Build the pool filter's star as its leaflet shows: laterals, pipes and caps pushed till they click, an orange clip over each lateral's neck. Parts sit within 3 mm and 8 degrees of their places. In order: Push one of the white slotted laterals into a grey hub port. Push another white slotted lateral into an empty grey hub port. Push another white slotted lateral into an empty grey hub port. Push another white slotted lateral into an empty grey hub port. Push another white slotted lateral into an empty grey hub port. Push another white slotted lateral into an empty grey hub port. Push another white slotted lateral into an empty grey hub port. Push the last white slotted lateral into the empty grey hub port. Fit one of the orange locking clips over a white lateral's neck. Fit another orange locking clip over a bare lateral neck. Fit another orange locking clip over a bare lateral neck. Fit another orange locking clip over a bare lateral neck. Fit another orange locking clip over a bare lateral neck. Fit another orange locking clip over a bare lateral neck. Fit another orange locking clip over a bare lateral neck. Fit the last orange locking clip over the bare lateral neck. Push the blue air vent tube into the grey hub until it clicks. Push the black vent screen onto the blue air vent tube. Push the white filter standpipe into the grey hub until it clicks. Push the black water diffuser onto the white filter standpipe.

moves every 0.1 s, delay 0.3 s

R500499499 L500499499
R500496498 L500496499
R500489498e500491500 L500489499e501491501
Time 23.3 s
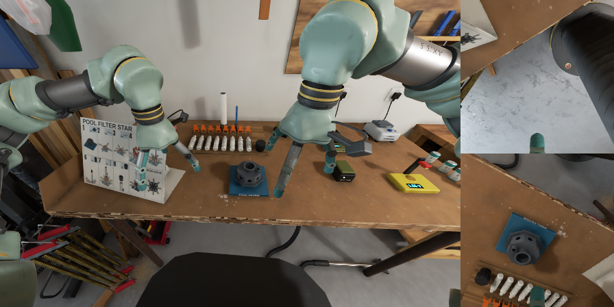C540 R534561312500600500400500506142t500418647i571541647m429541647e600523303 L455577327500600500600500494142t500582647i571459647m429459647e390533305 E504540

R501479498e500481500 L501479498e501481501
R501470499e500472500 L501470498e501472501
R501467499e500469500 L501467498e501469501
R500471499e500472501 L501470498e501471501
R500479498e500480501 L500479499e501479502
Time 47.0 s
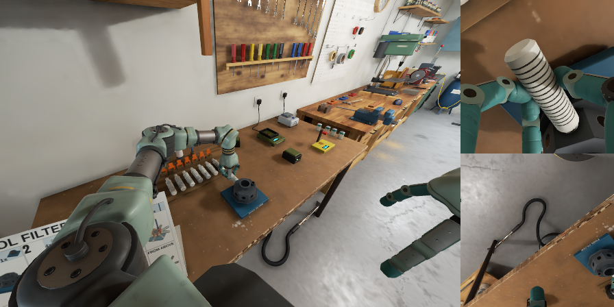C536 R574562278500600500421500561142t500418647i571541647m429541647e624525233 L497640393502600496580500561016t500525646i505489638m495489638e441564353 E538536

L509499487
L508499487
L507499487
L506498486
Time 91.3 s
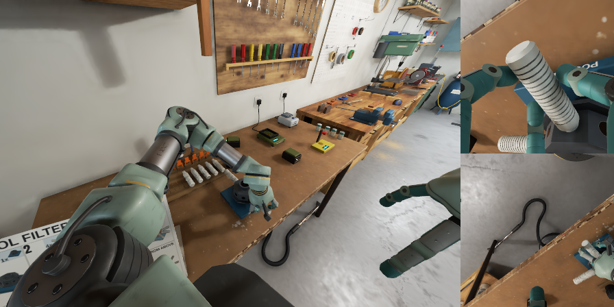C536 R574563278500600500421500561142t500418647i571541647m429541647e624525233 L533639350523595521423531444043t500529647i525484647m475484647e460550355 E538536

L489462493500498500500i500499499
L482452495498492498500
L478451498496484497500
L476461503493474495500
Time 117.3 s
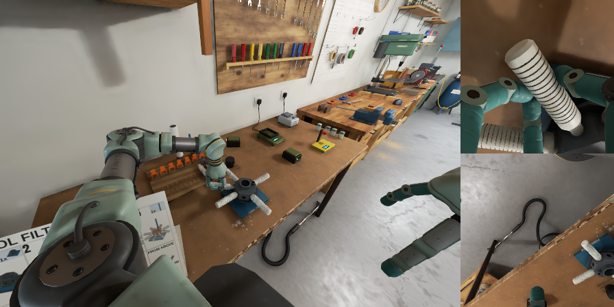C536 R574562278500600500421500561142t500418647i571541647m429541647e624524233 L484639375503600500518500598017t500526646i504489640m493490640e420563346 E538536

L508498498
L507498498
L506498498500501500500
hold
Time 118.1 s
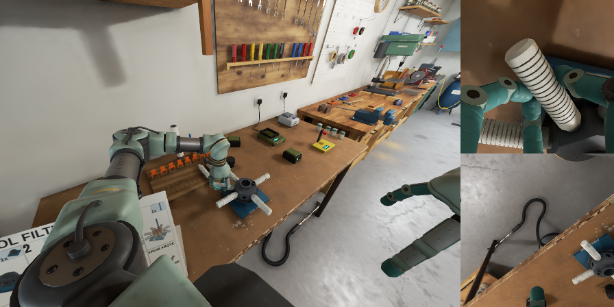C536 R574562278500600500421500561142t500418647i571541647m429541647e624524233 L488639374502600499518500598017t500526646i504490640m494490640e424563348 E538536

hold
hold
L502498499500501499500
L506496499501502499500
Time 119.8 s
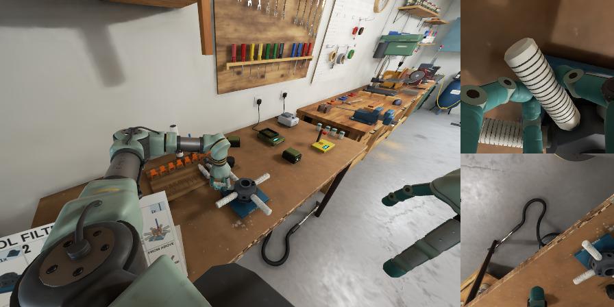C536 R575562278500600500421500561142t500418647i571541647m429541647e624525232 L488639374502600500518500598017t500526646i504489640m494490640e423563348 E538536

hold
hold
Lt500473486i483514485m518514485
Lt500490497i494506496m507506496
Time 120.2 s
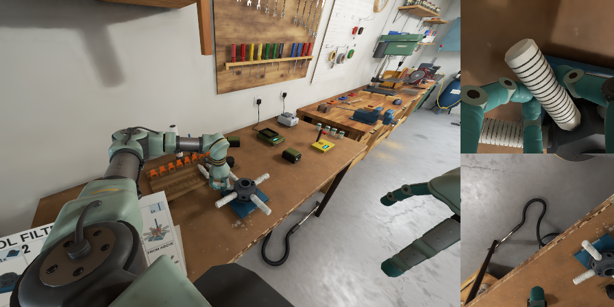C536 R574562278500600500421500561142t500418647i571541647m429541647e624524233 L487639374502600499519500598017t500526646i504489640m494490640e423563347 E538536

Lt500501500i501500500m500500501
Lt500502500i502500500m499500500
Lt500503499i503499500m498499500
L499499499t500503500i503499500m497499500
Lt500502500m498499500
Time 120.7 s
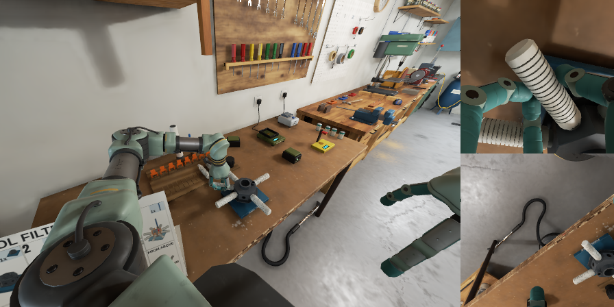C536 R574562278500600500421500561142t500418647i571541647m429541647e624524233 L487639374502600499519500598020t500528647i505488641m492489642e422563348 E538536

Lt500501500
L500496498t500501500i508498502m493497501
L500484499t500503500i518494504m486496503
L498470501500498500500i520496505m485497504
L494467509500492500500i514498504m488498504
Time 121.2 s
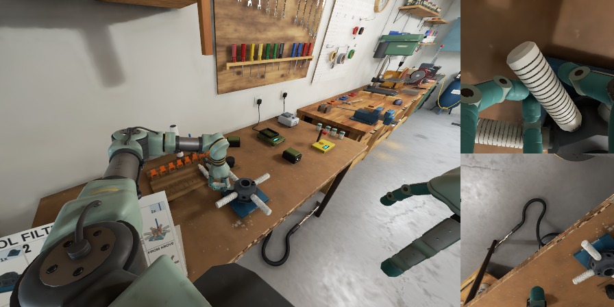C536 R574562278500600500421500561142t500418647i571541647m429541647e624524233 L487639375502600499519500598026t500531647i508487641m490487641e422563347 E538536

L489472516500483500500i507500502m493499502
L486482521499471500500m496499501
L485490522499462501500
L486495521499456501500
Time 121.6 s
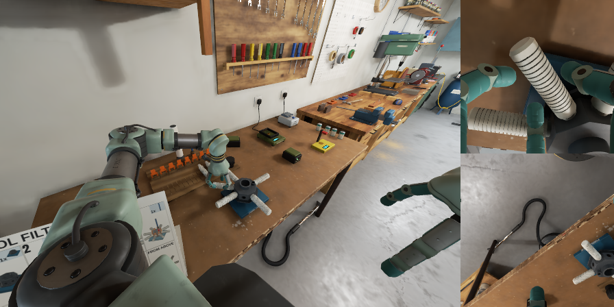C536 R574562278500600500421500561142t500418647i571541647m429541647e624524233 L486633375502600500517500598047t500534647i526483646m475484645e421561347 E538536

L487497520499454501500i501500501
L487498520500453501500
L487499520500453501500i501500500m499500500
L486500520500453501500
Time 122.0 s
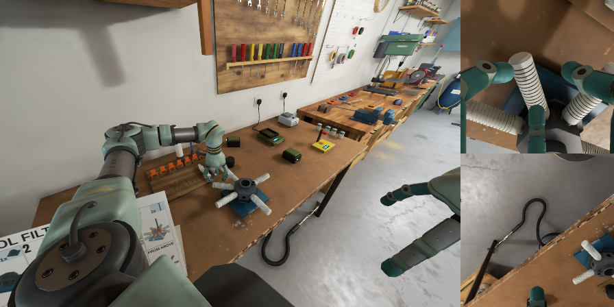C536 R574562278500600500421500561142t500418647i571541647m429541647e624524233 L482629382502600499484501599051t500534647i528483646m472483646e420560347 E538536

L487501521500453501500
L487501521500453501500
L487502520500452501500
L487502520500452500500
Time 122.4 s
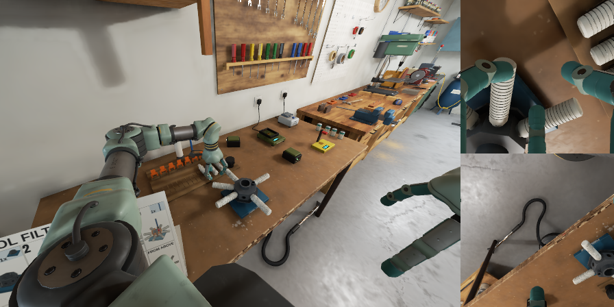C536 R574562278500600500421500561142t500418647i571541647m429541647e624524233 L478629388502600499440501580052t500534647i529483647m471483646e420561347 E538536

L486502520500452500500
L486503520500452500500e510504504
L487503520500453501500e511502504
L487503520500453501500
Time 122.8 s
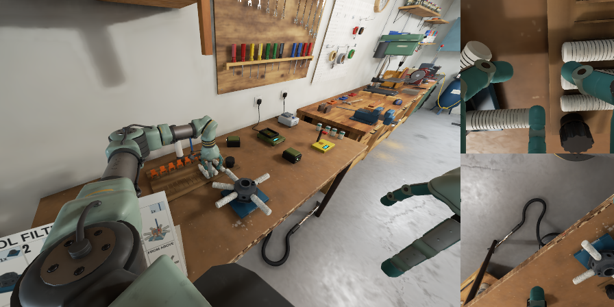C536 R574562278500600500421500561142t500418647i571541647m429541647e624524233 L474630395501600500409501542052t500534647i529483646m471483646e422563347 E538536

L488504520500453501500
L487505520500454501500
L487507520501456500500
L487514519501466500500
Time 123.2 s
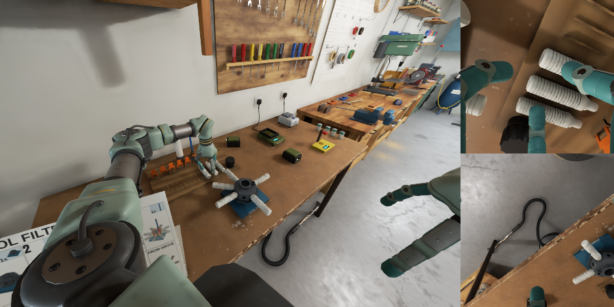C536 R574562278500600500421500561142t500418647i571541647m429541647e624524233 L470631402501600500400501493052t500534647i529483646m471483646e424563348 E538536

L488518516501478500500
L491516511500489500500
hold
hold
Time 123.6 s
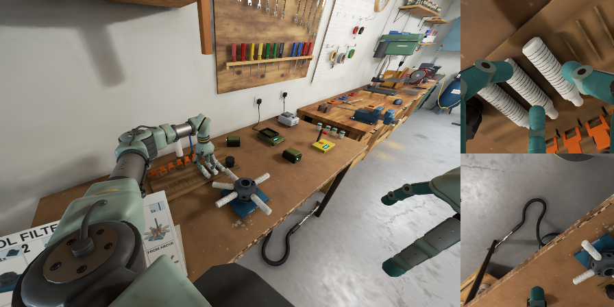C536 R574562278500600500421500561142t500418647i571541647m429541647e624524233 L466633408500600500414500450052t500534647i529483646m471483646e427565349 E538536

hold
hold
hold
hold
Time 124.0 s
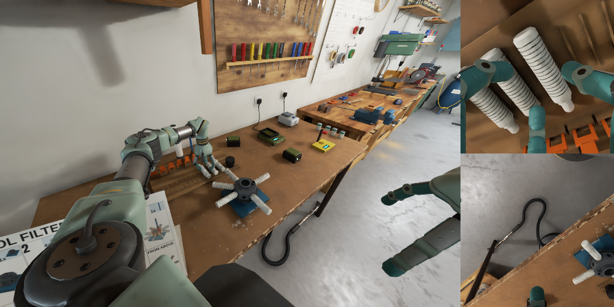C536 R574562278500600500421500561142t500418647i571541647m429541647e624524233 L464638411501600499419500442052t500534647i529483646m471483646e430567349 E538536

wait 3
L500506498
L500513498501499501500
L500521498
L500523497
L500521498
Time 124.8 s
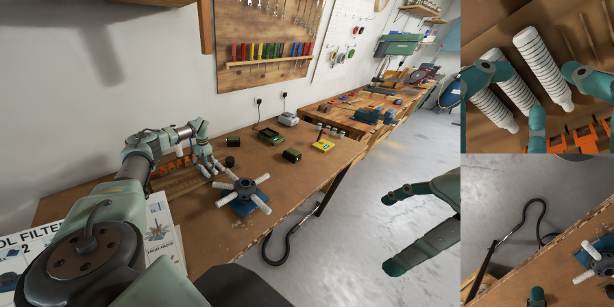C536 R574562278500600500421500561142t500418647i571541647m429541647e624524233 L464638411500600500419500442052t500534647i529483646m471483646e430568350 E538536

L500517498
L500510498
hold
hold
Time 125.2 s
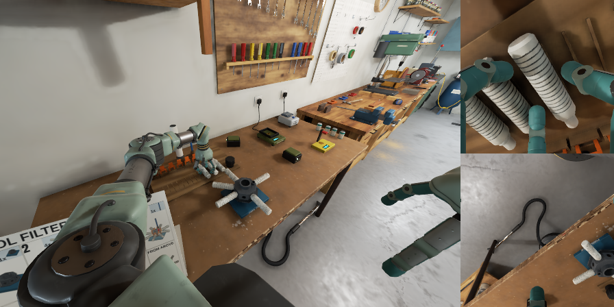C536 R574562278500600500421500561142t500418647i571541647m429541647e624524233 L464646411500600500419500441052t500534647i529483646m471483646e431571349 E538536

Lt500495500i497502500m503502500
Lt500488500i490506500m510506500
Lt500488500
Lt500494500i491505500m509505500
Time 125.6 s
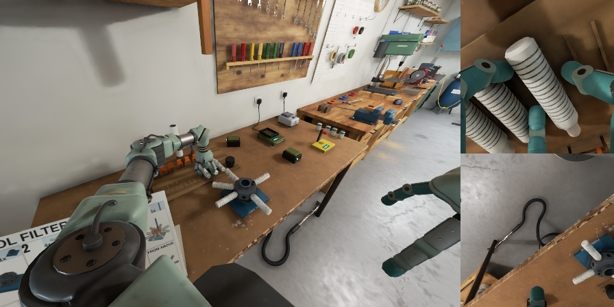C536 R574562278500600500421500561142t500418647i571541647m429541647e624524233 L464648411500600500419500441052t500534647i529483646m471483646e432572349 E538536

Lt500500499i501499500m504503500
Lt500490496i492506496m508506496
Lt500475489i476516486m523515486
Lt500464480i463523472m535522472
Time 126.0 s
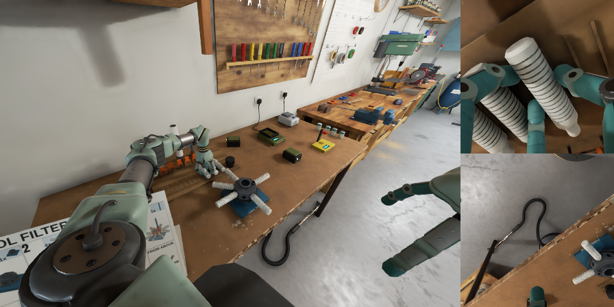C536 R574562278500600500421500561142t500418647i571541647m429541647e624524233 L464648411500600500419500441035t500527648i521487647m479486647e432572349 E538536

Lt500461475i465524469m534525469
Li482523481m518523482
Lt500465479i480519481m519519482
Lt500466481i481519483m518519484
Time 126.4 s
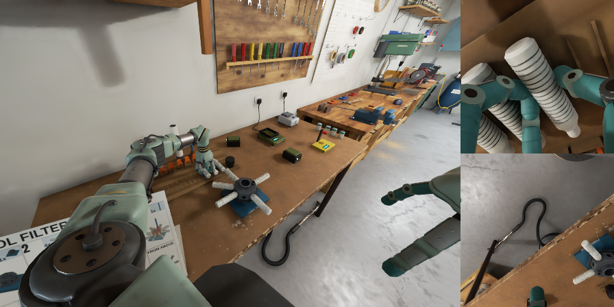C536 R574562278500600500421500561142t500418647i571541647m429541647e624524233 L464648411500600500419500441017t500525647i506489640m495489640e432572349 E538536

Lt500467482i482518484m517518485
Lt500468482m516518485
Lt500469483i483518485m515517486
L500496498t500466480i480519481m519519482
L500484497t500463477i477521477m522521478
L502470494500501500500
L510458482500503501500t500462477
L519454466500507502500
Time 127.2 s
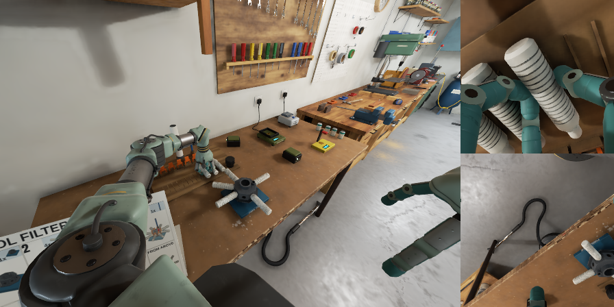C536 R574562278500600500421500561142t500418647i571541647m429541647e624524233 L464648411500600500419500441017t500525647i506489640m495489640e432572349 E538536

L531454449500512503500
L538457436500517504500
L543462427500520504500
L545468422500522505500
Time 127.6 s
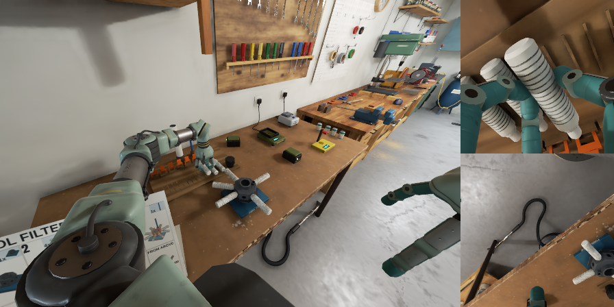C536 R574562278500600500421500561142t500418647i571541647m429541647e624524233 L466638408499600500418499443017t500525647i506489640m496489640e428568349 E538536

L546474419499522505500
L547478418499522505500
L547483418499522505500
L547488417498522505500
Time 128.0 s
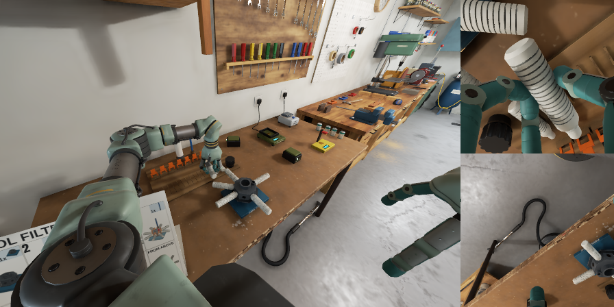C536 R574562278500600500421500561142t500418647i571541647m429541647e624524233 L478627389495600502409496459017t500525647i506489640m496489640e422562347 E538536

L547495417498522505500
L546502418498522505500
L544515423498522505500e563512512
L540527431498521505500e565519508
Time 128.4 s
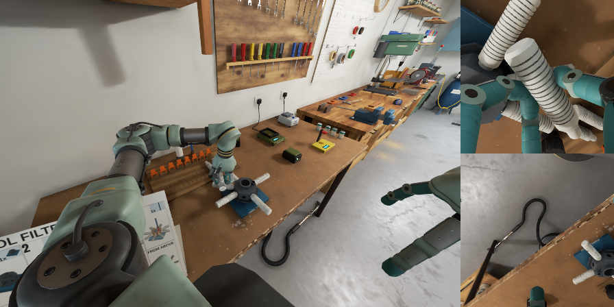C536 R574562278500600500421500561142t500418647i571541647m429541647e624524233 L492621365490599503402491481017t500525647i506489640m496489640e428561350 E538536

L532539449498518505500e555524504
L523544469498513503500e541528499
L514539490498508502500
L508528505
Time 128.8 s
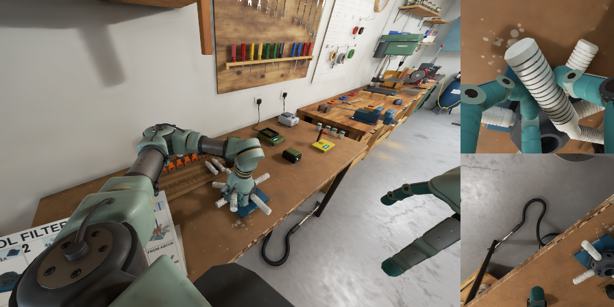C536 R574562278500600500421500561142t500418647i571541647m429541647e623524233 L505625342485599504401485503017t500525647i506489640m496489640e445564354 E538536

L504515509
L502507507
hold
hold
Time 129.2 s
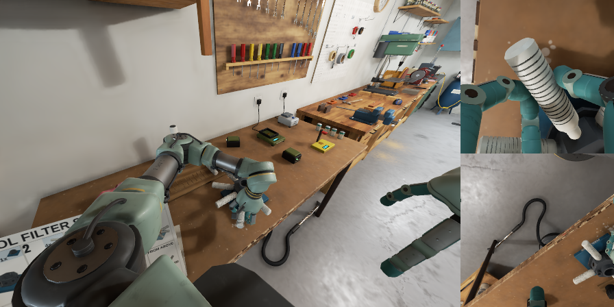C536 R574562278500600500421500561142t500418647i571541647m429541647e623524233 L511637335482598504403482515017t500525647i506489640m496489640e455571354 E538536

hold
hold
hold
L499499501
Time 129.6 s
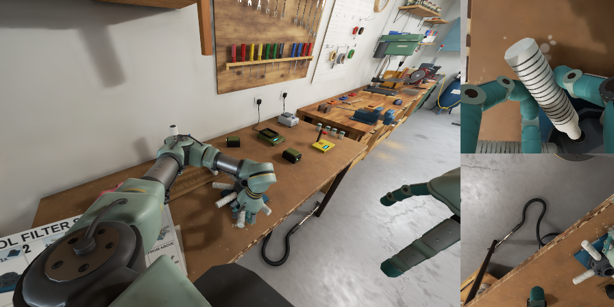C536 R574562278500600500421500561142t500418647i571541647m429541647e624524233 L512639337483598504403482515017t500525647i506489640m496489640e455572354 E538536

L499499504500499500500
L499499506
L500498507
L500498507
L501498507
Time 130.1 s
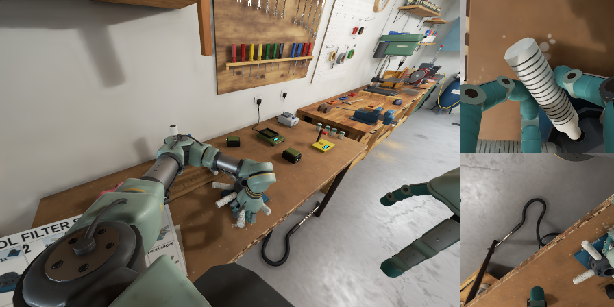C536 R574562278500600500421500561142t500418647i571541647m429541647e624524233 L512639338483598504403482515017t500525647i506489640m496489640e455572354 E538536

L501499507
L501499507
L501498507
L501498507
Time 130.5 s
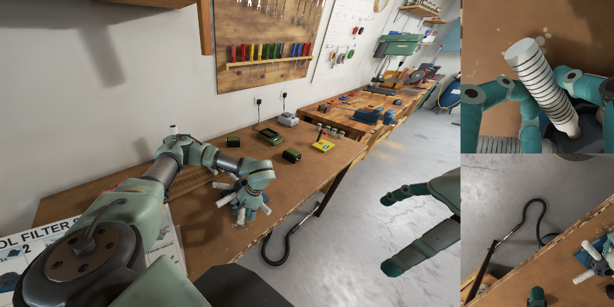C536 R574562278500600500421500561142t500418647i571541647m429541647e624524233 L512639340483598503403482515017t500525647i506489640m496489640e454572354 E538536

L501498507
L501498507
L501498506
hold
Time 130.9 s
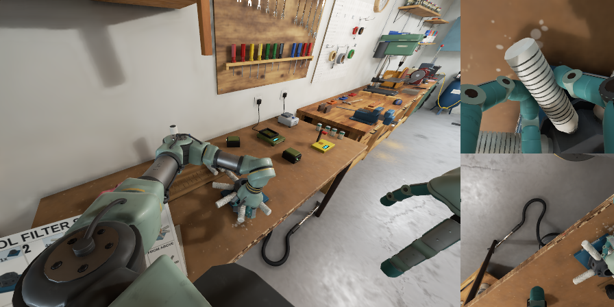C536 R574562278500600500421500561142t500418647i571541647m429541647e624524233 L512639343483598503403482515017t500525647i506489640m496489640e454571354 E538536

L501498504
hold
hold
L500498500
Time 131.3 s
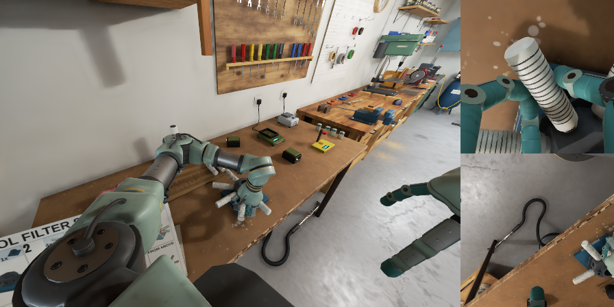C536 R574562278500600500421500561142t500418647i571541647m429541647e624525234 L512639344482598503403482515017t500525647i506489640m496489640e454571354 E538536

hold
hold
hold
hold
hold
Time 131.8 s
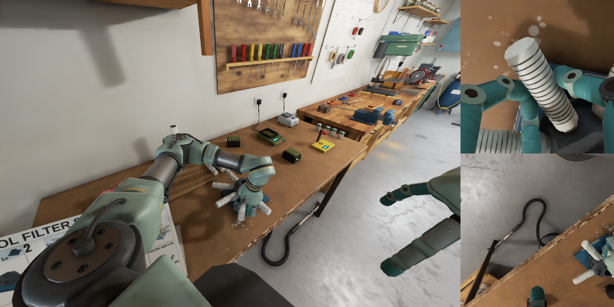C536 R574562278500600500421500561142t500418647i571541647m429541647e624525234 L513639344482598503403482514017t500525647i506489640m496489640e454571354 E538536

L501497505
L503496509501501499500
L504495512
L505494515
L505495515502501498500
L505497514
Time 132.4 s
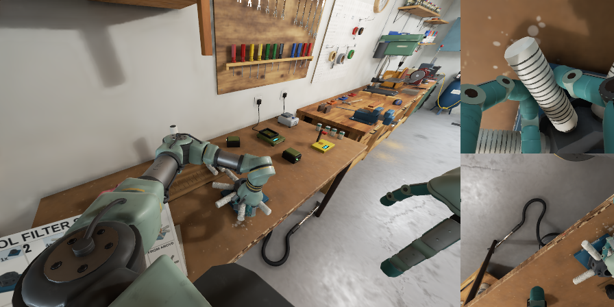C536 R574562278500600500421500561142t500418647i571541647m429541647e624525234 L512639344482598503403482515017t500525647i506489640m496489640e454571354 E538536

L503497507i475522476
L500498501502500499500
L499498497
L499499495
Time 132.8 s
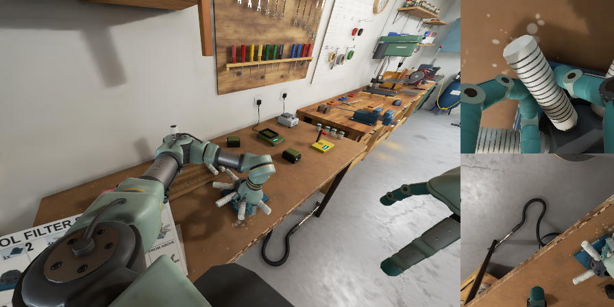C536 R574562279500600500421500561142t500418647i571541647m429541647e624525235 L513639346482598502403482515017t500525647i507489641m497489639e455571355 E538536

L499499495
hold
hold
hold
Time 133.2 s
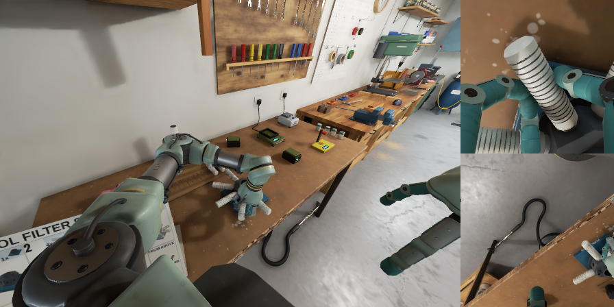C536 R574562278500600500421500561142t500418647i571541647m429541647e624525234 L513639345483598503403483514017t500525647i507489641m497489640e454571354 E538536

hold
hold
L500498498
hold
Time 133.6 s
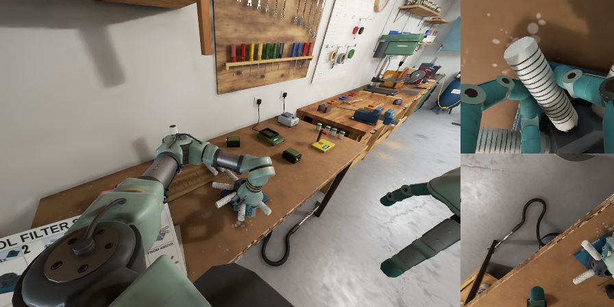C536 R574562278500600500421500561142t500418647i571541647m429541647e624524233 L513639344483599504403483514017t500525647i506489641m496489640e454571354 E538536

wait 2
L500498498
hold
Li476522476m520521478
Li477522476m519521478
Lt500464478i478520477m520520478
Lt500481492i490511491m509510491
Lt500501500i503500500m497500500
Lt500502500i505500501m496499501
Lt500503500i506499501m495499501
L499499499t500503500i505499501m495499501
